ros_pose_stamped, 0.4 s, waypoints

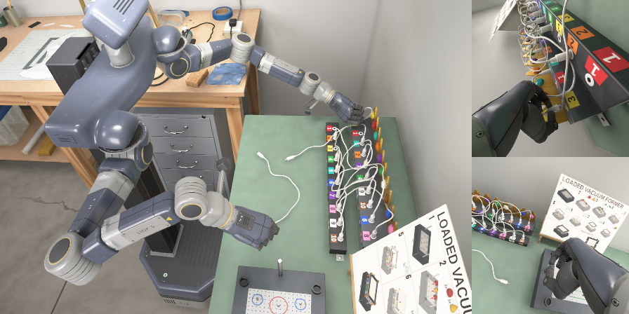R 442 -352 258, 5 26 -97, 98 -17 0, 0, tips 18 36 106, 18 57 108, 6 44 75, -10 40 66, -22 39 60. L 753 253 93, 89 18 -42, -22 98 -3, 0, tips 18 -34 106, 19 -55 109, 7 -45 63, -10 -43 56, -22 -42 51. Base. Camera 536 -780 1032, -19 64 -74, 98 16 -11
right_pose: {position: {x: 0.4424, y: -0.3515, z: 0.2582}, orientation: {x: -0.759, y: -0.637, z: -0.101, w: 0.085}}
right_gripper: {position: 0.0000}
right_thumb: {thumb_x: 0.0178, thumb_y: 0.0363, thumb_z: 0.1060}
right_index: {index_x: 0.0184, index_y: 0.0571, index_z: 0.1079}
right_middle: {middle_x: 0.0064, middle_y: 0.0436, middle_z: 0.0745}
right_ring: {ring_x: -0.0099, ring_y: 0.0400, ring_z: 0.0657}
right_little: {little_x: -0.0215, little_y: 0.0392, little_z: 0.0599}
left_pose: {position: {x: 0.7527, y: 0.2529, z: 0.0931}, orientation: {x: -0.101, y: 0.837, z: 0.044, w: 0.535}}
left_gripper: {position: 0.0005}
left_thumb: {thumb_x: 0.0180, thumb_y: -0.0343, thumb_z: 0.1063}
left_index: {index_x: 0.0186, index_y: -0.0548, index_z: 0.1086}
left_middle: {middle_x: 0.0067, middle_y: -0.0448, middle_z: 0.0627}
left_ring: {ring_x: -0.0100, ring_y: -0.0432, ring_z: 0.0559}
left_little: {little_x: -0.0217, little_y: -0.0416, little_z: 0.0508}
base: {forward: 0.0000, left: 0.0000, turn_left: 0.000}

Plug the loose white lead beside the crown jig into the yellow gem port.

right_pose: {position: {x: 0.4423, y: -0.3515, z: 0.2583}, orientation: {x: -0.759, y: -0.637, z: -0.101, w: 0.085}}
right_index: {index_x: 0.0179, index_y: 0.0570, index_z: 0.1079}
right_middle: {middle_x: 0.0068, middle_y: 0.0432, middle_z: 0.0741}
right_ring: {ring_x: -0.0100, ring_y: 0.0400, ring_z: 0.0651}
right_little: {little_x: -0.0213, little_y: 0.0392, little_z: 0.0601}
left_pose: {position: {x: 0.7569, y: 0.2557, z: 0.0910}, orientation: {x: -0.101, y: 0.837, z: 0.044, w: 0.535}}
left_gripper: {position: 0.0000}
left_thumb: {thumb_x: 0.0195, thumb_y: -0.0463, thumb_z: 0.1003}
left_index: {index_x: 0.0210, index_y: -0.0436, index_z: 0.1015}
left_middle: {middle_x: 0.0067, middle_y: -0.0446, middle_z: 0.0633}
left_ring: {ring_x: -0.0103, ring_y: -0.0428, ring_z: 0.0559}
left_little: {little_x: -0.0210, little_y: -0.0408, little_z: 0.0516}
